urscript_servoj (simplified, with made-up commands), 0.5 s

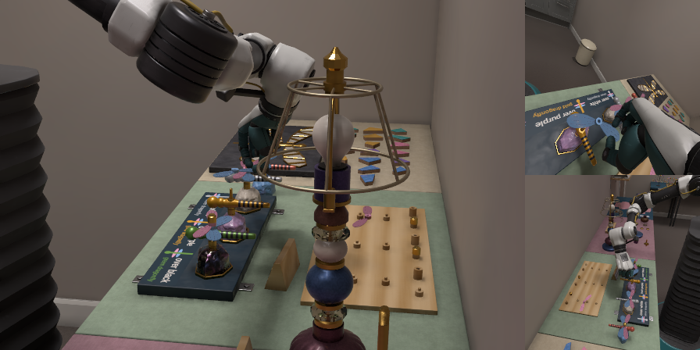R joints -14 62 107 84 -54 -42, 368 -392 126, -1 2 -100, 67 74 0, 8, tips 17 30 107, 18 62 108, 6 44 64, -10 42 58, -22 41 52. Torso joints 418. Base. Camera -776 -941 526, 86 40 -30, 42 -91 0
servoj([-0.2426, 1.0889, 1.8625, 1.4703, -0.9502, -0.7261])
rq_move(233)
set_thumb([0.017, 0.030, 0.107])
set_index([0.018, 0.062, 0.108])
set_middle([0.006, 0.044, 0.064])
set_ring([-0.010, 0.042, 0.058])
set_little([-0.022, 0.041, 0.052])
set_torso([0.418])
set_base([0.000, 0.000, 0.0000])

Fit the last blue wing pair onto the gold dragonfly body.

servoj([-0.0213, 0.9179, 1.7424, 1.5052, -1.3676, -1.1162])
rq_move(255)
set_thumb([0.016, 0.032, 0.105])
set_index([0.018, 0.057, 0.105])
set_ring([-0.010, 0.041, 0.058])
set_little([-0.021, 0.040, 0.053])
set_base([0.000, 0.000, 0.0001])
